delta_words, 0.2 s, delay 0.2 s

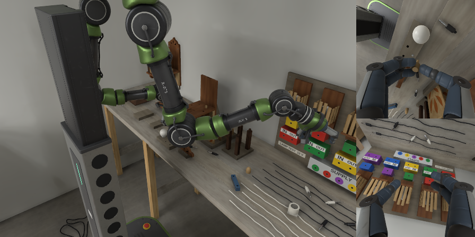R 493 556 801, 52 79 31, -73 24 64, 63, tips 0 -41 145, 12 39 146, -12 39 146. L -69 793 1311, -1 100 -9, 52 8 85, 5, tips 0 15 128, 12 -8 130, -12 -7 130. Base. Camera 1711, -1 50 87, 100 3 0

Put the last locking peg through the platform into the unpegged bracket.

R right 0 open 1t500500501i500501501m500501501 L right 81 up 61 away 89 tipnear 2 ccw 37 tipright 2 close 5t500497499i500502499m500502499 B500500500
